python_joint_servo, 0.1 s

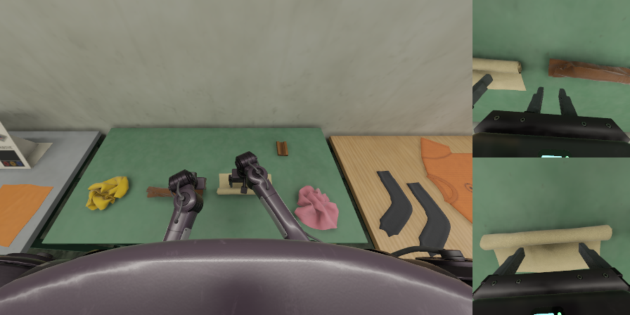R joints 6 -3 -27 85 -1 -92 27, 442 -37 931, 0 0 -100, 0 100 0, 110. L joints -18 -3 -14 113 39 -71 -28, 423 178 974, 37 0 -93, -1 100 0, 30. Torso joints 944. Base. Head 0 56. Camera 124 0 1643, 56 0 -83, 0 -100 0
right.servo_j([0.101, -0.050, -0.466, 1.492, -0.013, -1.603, 0.479])
right.gripper.move(0.110)
left.servo_j([-0.308, -0.060, -0.241, 1.978, 0.672, -1.243, -0.489])
left.gripper.move(0.030)
torso.move(0.944)
base.move(0.000, 0.000, 0.000)
head.move(-0.002, 0.979)

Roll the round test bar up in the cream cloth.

right.servo_j([0.068, -0.034, -0.480, 1.533, -0.009, -1.606, 0.487])
left.servo_j([-0.309, -0.060, -0.242, 1.979, 0.673, -1.242, -0.489])
